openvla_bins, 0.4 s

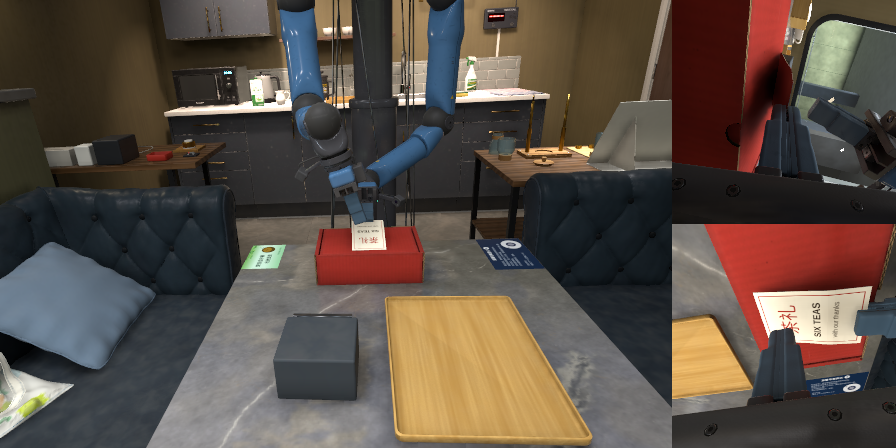R 51 -15 920, 35 87 34, 4 -37 93, 0. L 78 -10 1014, -6 50 -86, -5 -87 -50, 0. Base. Camera 1226, -5 -93 -37

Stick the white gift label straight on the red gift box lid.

148 159 134 129 128 128 0 128 131 130 130 127 128 0 128 128 128
